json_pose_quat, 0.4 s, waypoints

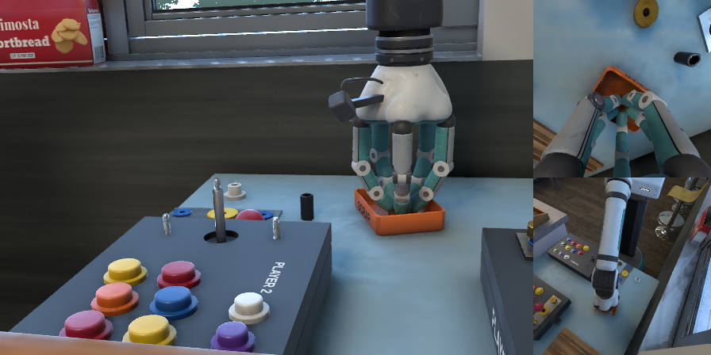R 755 143 826, 0 0 -100, 22 98 0, 11, tips 0 -15 148, 14 -6 147, 8 11 147, -8 10 146, -13 -4 148. Base. Camera 619 -515 1050, -2 96 -28, 100 1 -5
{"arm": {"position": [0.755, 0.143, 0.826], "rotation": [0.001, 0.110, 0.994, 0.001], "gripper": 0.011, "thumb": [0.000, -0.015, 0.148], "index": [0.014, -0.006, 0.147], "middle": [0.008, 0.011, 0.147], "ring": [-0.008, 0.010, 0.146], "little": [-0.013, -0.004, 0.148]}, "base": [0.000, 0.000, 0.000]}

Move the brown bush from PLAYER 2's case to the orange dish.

{"arm": {"rotation": [0.001, 0.110, 0.994, -0.001], "gripper": 0.013, "thumb": [0.000, -0.016, 0.148], "index": [0.016, -0.006, 0.147], "middle": [0.009, 0.011, 0.147], "ring": [-0.008, 0.011, 0.147], "little": [-0.014, -0.004, 0.148]}}
